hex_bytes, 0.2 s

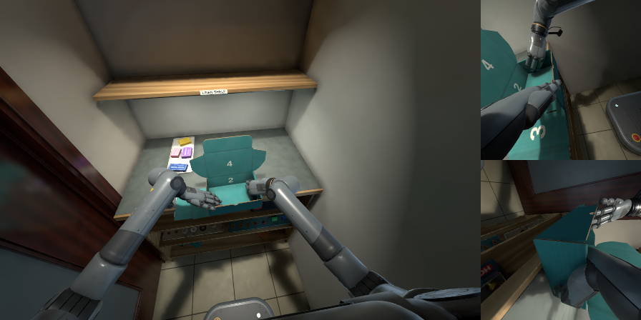R 75 648 475, -1 68 73, -98 13 -14, 4, tips 16 38 122, 24 58 124, 6 57 123, -13 57 120. L -180 628 324, -8 96 -26, -89 -19 -42, 28, tips 58 -103 74, 33 -143 97, 6 -152 102, -22 -144 97. Base. Camera 1524, 0 70 71, 100 0 0

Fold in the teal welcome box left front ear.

800800800800800800FFF8008008008008008008008008008008008007AA8477598637C880BB4A8008008008017F57F4800800800800800800800800800
